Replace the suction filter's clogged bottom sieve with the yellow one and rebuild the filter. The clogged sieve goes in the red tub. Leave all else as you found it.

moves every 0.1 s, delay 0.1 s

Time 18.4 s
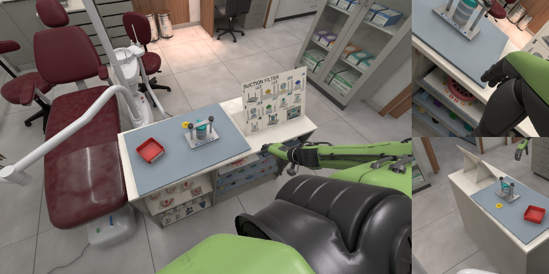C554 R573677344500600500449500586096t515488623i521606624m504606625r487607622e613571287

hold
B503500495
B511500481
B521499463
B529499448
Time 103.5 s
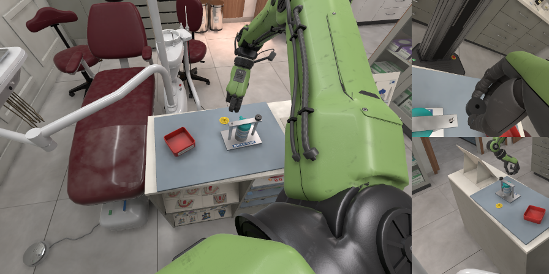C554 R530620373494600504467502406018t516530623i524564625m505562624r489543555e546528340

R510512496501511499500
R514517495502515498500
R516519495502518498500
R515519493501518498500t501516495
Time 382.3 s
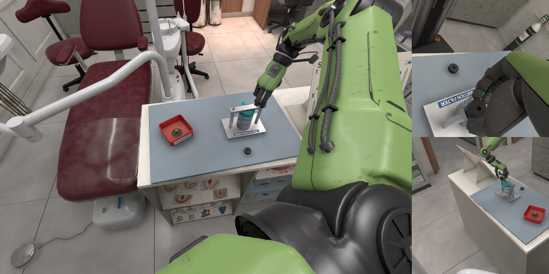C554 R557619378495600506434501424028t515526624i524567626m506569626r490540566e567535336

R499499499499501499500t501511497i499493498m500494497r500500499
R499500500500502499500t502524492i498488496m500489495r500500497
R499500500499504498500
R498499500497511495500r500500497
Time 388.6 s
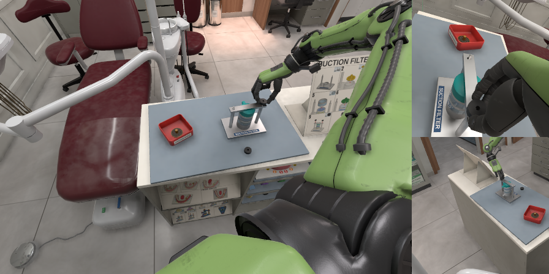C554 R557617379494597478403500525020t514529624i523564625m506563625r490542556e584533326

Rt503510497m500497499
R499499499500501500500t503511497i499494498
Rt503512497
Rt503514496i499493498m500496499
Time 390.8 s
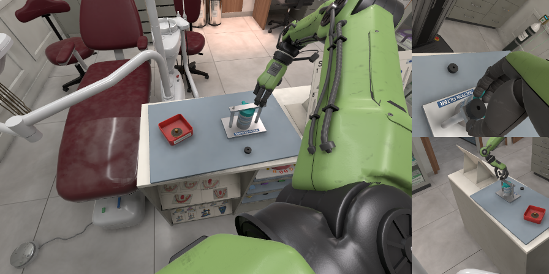C554 R557617379494600505435500424035t515522624i523572625m506572625r490540566e567534336

Rt500504500i500496500m500495500
Ri500496500m500495500
R500500500500501499500t500503500i500495500m500495500
R499500500499502499500t500503500i500496500
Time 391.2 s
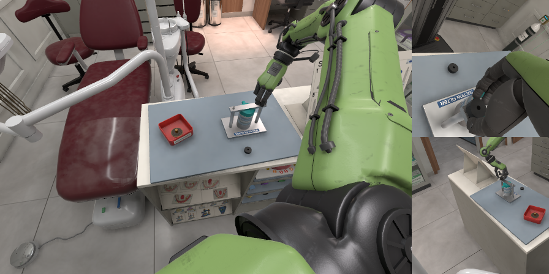C554 R557617379494600505434500425026t515526624i523567625m506566626r490540566e567535336

Rm500499500
R500499500500501499500t500503500i500498500
R500499500499503498500t501514496i499493498m500492497r500500499
R499500500497512494500t502526491i498486496m499485494r500500497
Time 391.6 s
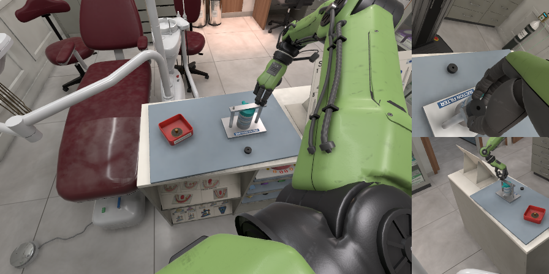C554 R557617379496600504433500426023t515528624i524565626m506566626r490540566e567534336

R498500501495521491500i498487495
R498499500495528493500t502522492i498487496m499486494r500500497
R499499501496532497500t502520493i499489496m500488495r500500497
R500499501496533500500t502518494i499492497m500490496
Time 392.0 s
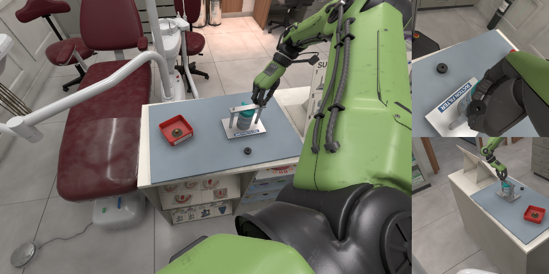C554 R557619378506600497412504453019t515529624i523563625m506563625r490540563e569533335

R500499501495534501500t502515495i499493498m500492497r500500497
R501499502493535502500t502515496i499494499m500492498r500501497
R501500502491535502500t501511497i499496499m500494498
R501500502490531502500t500509498r500501498
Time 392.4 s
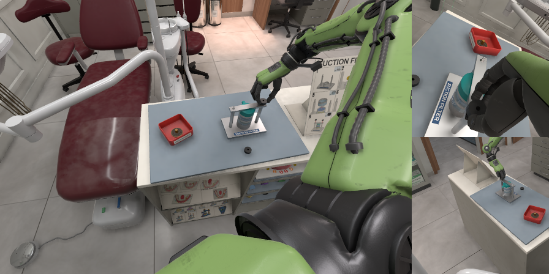C554 R557617379499599484400500509020t516529624i524563625m506564625r490541558e582532327

R501500501490526503500t500508499i499497499m500495499r500501498
R501500501494516502500t500507498m500496499
Rr500501499
Rt501506498
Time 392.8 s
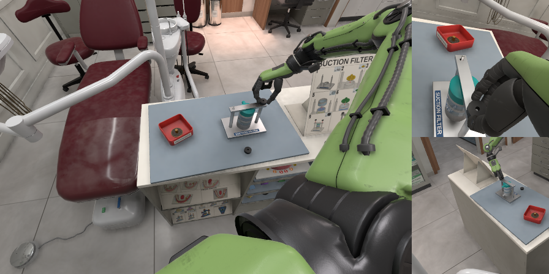C554 R557617379491597476406500534021t515528624i524563625m506564625r490542557e586534325

Rt501507499
Rt501510498i499496499m500495499
Rt501513497i499495498m500494498r500501500
Rt501511497m500495498
Rt500505499i500498499m500498499
Rt500499500i500501500m500501500r500499500
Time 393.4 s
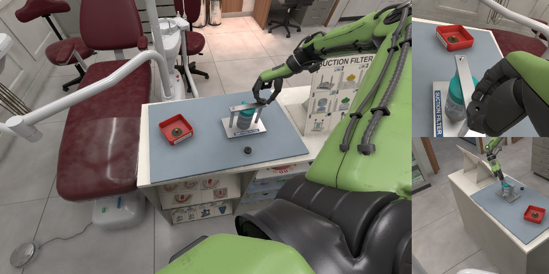C554 R557617379491597476406500534020t516528624i524563625m507564625r490543556e586534325

R499500499503492499500t500498500i500502500m500502500
R499499498507481498500t500497500i500503500m500503500
R498499498510472497500t500496500i500504500m500504500
R498500498511467497500t500495500i500506500m500506500r500499503
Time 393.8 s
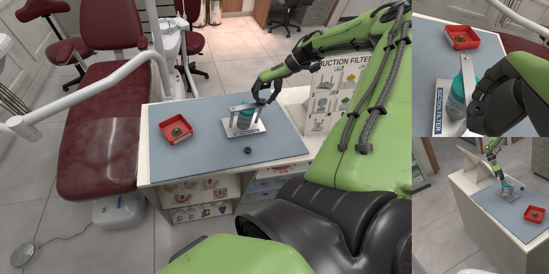C554 R557617379495598480402500520025t516526624i524565625m507566625r490542556e584533326

R498499497509466498500t500497500r500499505
R499499498506466498500r500499506
R500500499504466499500r500499506
R500500499503466501500r500499505
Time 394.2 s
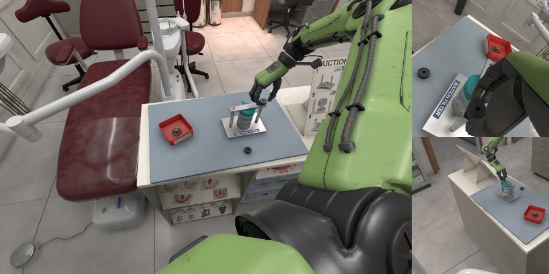C554 R557617379506600495407504464035t516522624i524571625m507572625r490541562e571532333

R500500499505468505500
R502500499507471510500
R503500498506480509500
R501500499
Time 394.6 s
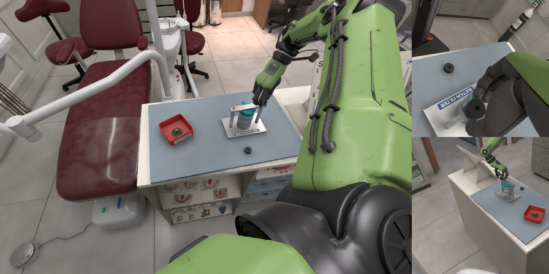C554 R557617379496600505432501426035t515522624i524571625m507572625r490540566e567534336

hold
R499500500500500500500
hold
Rt500501500i500499500m500499500
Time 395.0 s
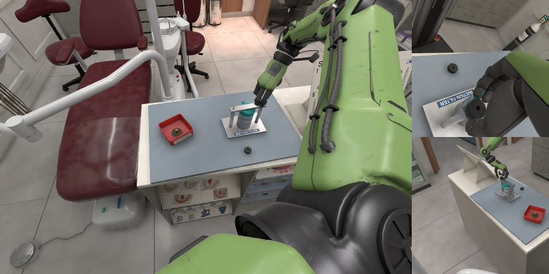C554 R557617379494600506435500424035t515522624i524571625m507572625r490540566e567535336

Rt500505500i500496500m500495500
hold
R500500500500501499500t499504500i500496500m500495500
Rt499504500i500496500m500496500
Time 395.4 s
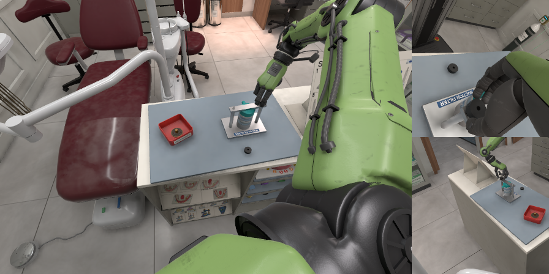C554 R557617379494600506435500424028t516525624i524568625m507568625r490540566e567535336

R499499500500501499500t500501500i499500500m500499500
R499499500t501515496i499493498m499493497r500501499
R500500500499501499500t503529489i498486496m499486494r500500497
R500500500499502499500t502525491i499488496m499489495
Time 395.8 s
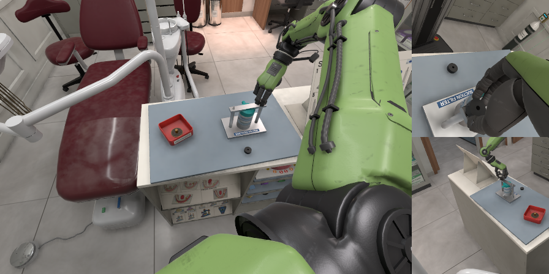C554 R557617379495600505434501425020t515529624i523565625m506564624r490540565e566535336

R499499500497509496500t503525490i498488496m500489495r500500497
R498499500495518492500t504523491m500490496r500500497
R498499500495526492500t504523492i498489497
R499499500496531495500r500500497
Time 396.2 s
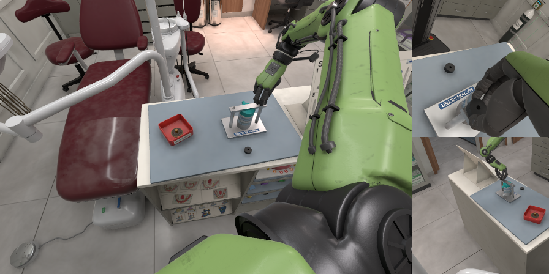C554 R557617379502600501424502435019t514530624i523564625m506563624r490540562e567534336

R500499500496534498500
R500499500496534500500t504522492i499490497m500491497r500501497
R500499500494534502500t504519493i499492497m500493497
R500500501491535502500t503517495i499493498m500494498r500501498
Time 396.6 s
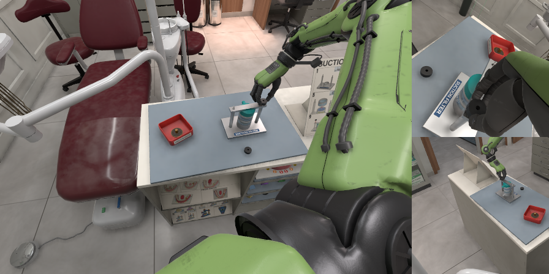C554 R557617379504599490401502485019t514530624i523564625m506563624r490541558e579532329

R500500501490533502500t503515495i499494498m500495498r500501498
R501500501490529503500t503517495i499493498
R500500501493519502500r500501499
R499499500497508501500t504518494i499492497m500493498
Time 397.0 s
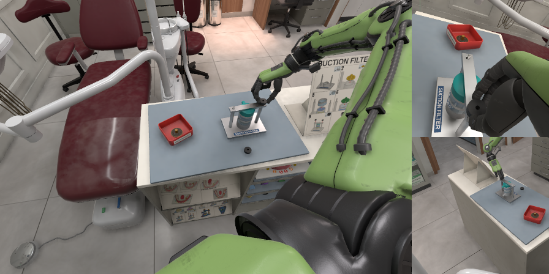C554 R557618379494597478404500527019t514530624i523564625m506564624r490542556e585533326

Rt504520494i499491497
Rt504521493m499492498r500501500
hold
Rt504518494i499492498m500494498
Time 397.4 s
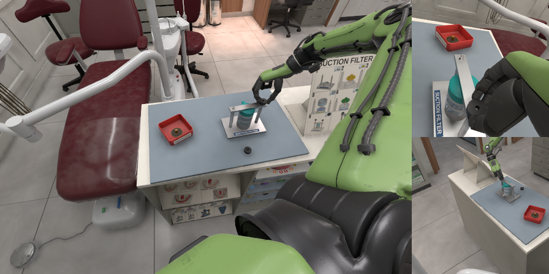C554 R557618379491597476406500534019t514529624i524564625m506563624r490543556e586534325

Rt501508498i499497499m500498499
R499499499501499500500t500499500i500501500m501501500r500499500
R498499498504490499500t500498500i500502500m500502500
R498499498508480497500t500497500i500503500m500504500
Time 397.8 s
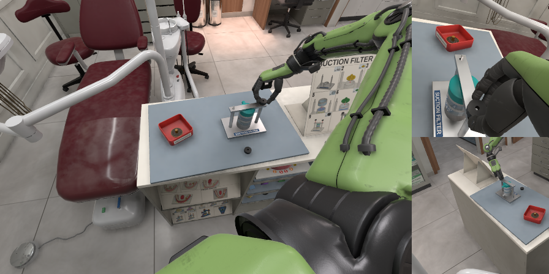C554 R557617379491597477405499532022t514528624i524565625m506564624r490543556e586534325

R498499498510472497500t500497500i500504500m500504500
R498499498510466497500t500495500i500504500m500505500r500499504
R499499498509465497500i500504500m500504501r500498506
R499500499506466498500m500503501r500498506
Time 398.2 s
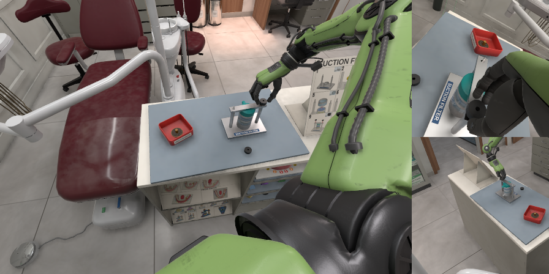C554 R556617379503599490401502487031t514523624i524569625m506569624r490542558e579532329

R499500498504467500500m500502501r500499506
R500500499503467502500
R501500500505468506500r500500503
R502501499507471510500
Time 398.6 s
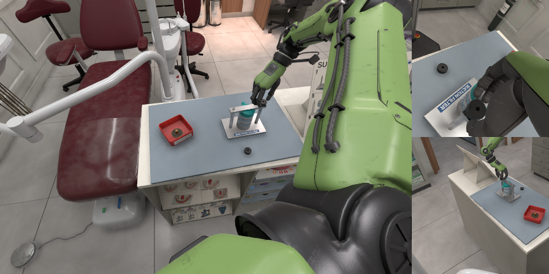C554 R557618379502600501423503436035t514522624i524571625m506571625r490540565e567534335

R502500499505481508500r500500501
hold
R500500500500499501500
hold
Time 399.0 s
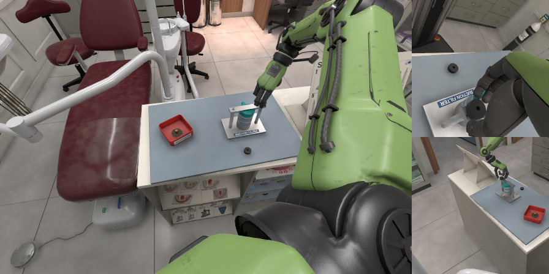C554 R557618379494600506435501424035t514521624i524571625m506571625r490540566e567535336

Rt501502500i500499500m500498500
Rt501504500i500496500m500495500
hold
Rt500504500i500496500m500495500
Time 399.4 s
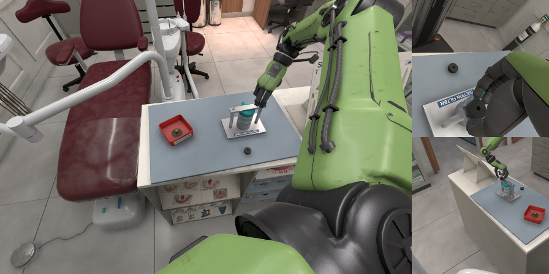C554 R557618379494600506435501424028t515525624i524568625m506567625r490540566e567535336

R499500500499501499500t500503500i500496500
Rt500503500
R500500501499501499500t500503501m500500499
R500500501t501512497i499495499m500493497r500500499
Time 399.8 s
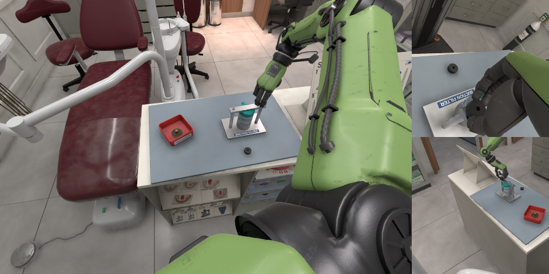C554 R557618378495600505434501425023t515527624i524565625m506565626r490540566e567535336

R499500500499502499500t503529489i498486495m499484493r500500497
R499500500497510496500t505538481i497480492m499479490
R498500501495519492500t504533485i498484494m499482492r500500497
R498499501495527493500t503530487m499482493r500500497
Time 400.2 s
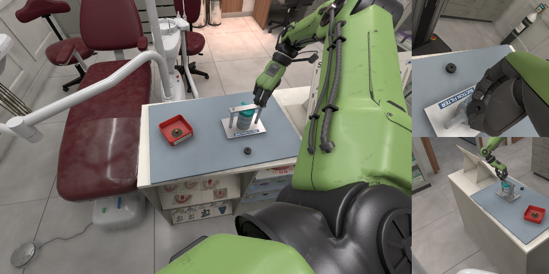C554 R557619378503600501423503436018t516531624i524563624m506564624r490540563e567534336

R499499500496532496500t502527490i498486496m499485495
R500499500496534499500t501520494i498491498m500489497r500500497
R500500501495533501500t501511496i499496499m501494498r500501497
R500500502493534502500t502509498i499497499m501495499
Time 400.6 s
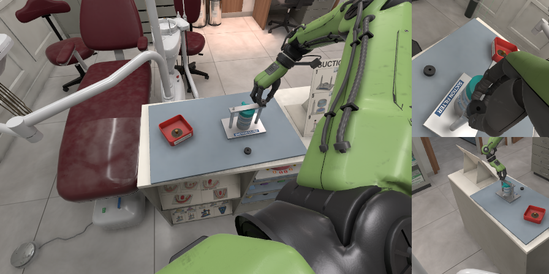C554 R557618378505600493403503474019t514529624i524563625m505563625r490540560e574532332

R501500502491536502500t502508498m501496499r500501497
R501500502490533502500t501506499i499498500m500497500r500501498
R501501502490528503500t501504499i499499500m500498500r500501499
R501501501493517502500t501504499r500501501
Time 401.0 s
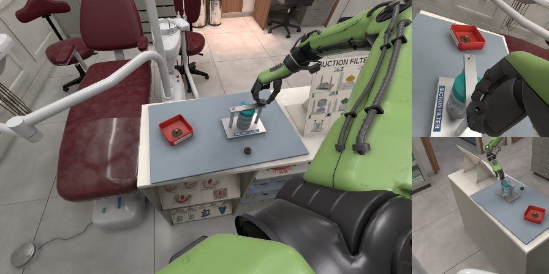C554 R556618379495598479403500524021t515528624i524564625m506564625r490542556e583533327

R500500500497506501500t501504499i500499499r500500503
hold
R500500500t501505499m500497499r500499502
Rt501508498i499497499m500496498
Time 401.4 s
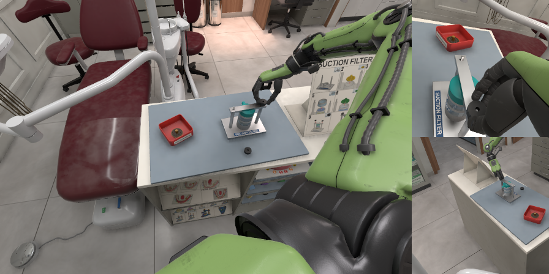C554 R557618379491597476406500534021t515528624i524564625m506564625r490542559e586534325

Rt502511497i499496499m500495498r500500499
Rt501506498i499497499m500497499
Rt500501500i500499500m500499500r500501500
R499500500502496500500t500498500i500502500m500501500r500500501
R499500499506486498500t500497500i500503500m500503500
R499500498508476497500t500496500i500504500m500504500
R498499498510469497500t500495500i500505500m500508500r500500501
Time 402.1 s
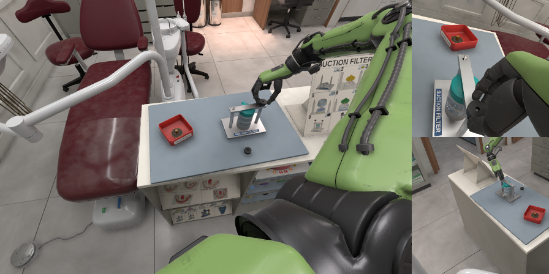C554 R557618379496598481402500520026t515526624i524566625m506566625r490542559e582533327

R498499498510465498500i500504500m500506500r500499503
R499499498507465498500t500498500i500503500m500503500r500499505
R500500499505466499500
R499500499503466501500r500499503
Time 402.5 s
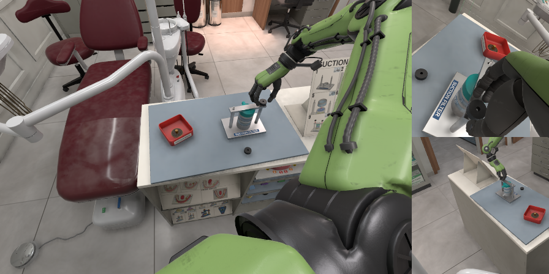C554 R557618379506600494405504469035t515522624i524571625m506572625r490541563e572532333

R500500499504467503500
R501500500506469508500r500500501
R502500499506476510500
R502500499504488506500r500500501
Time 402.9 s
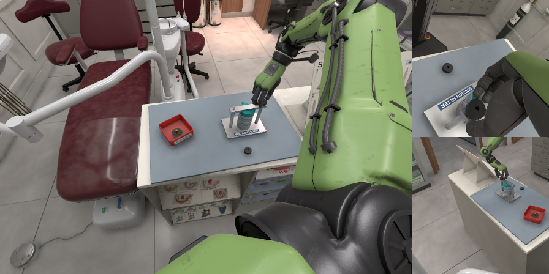C554 R557618379498600504430501429035t515521624i524571625m506572625r490540565e567535336

R501500500501496502500
hold
R499500500
Rt500505500i500496500m500495500
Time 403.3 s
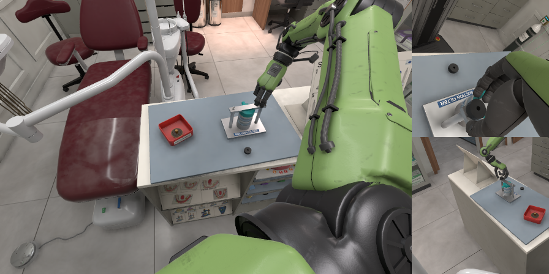C554 R557618379494600506435501424035t515521624i524571625m506572625r490540566e567535336

R500500500500501500500
Ri500496500m500495500
R500500500499501499500t500504500i500496500m500496500
Ri500496500
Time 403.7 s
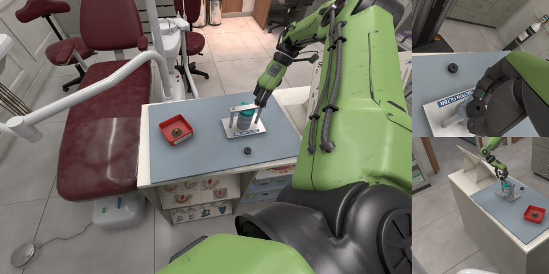C554 R557618379494600506435501424026t515526624i524567625m506567625r490540566e567535336

R499500500500501500500t500501500i500499500m500499500
R499500500500502500500t501514496i499494498m500493497r500500499
R500500500499502499500t503530488i498486495m499485493r500500497
R499500500498505497500t505538482i497482493m499481491
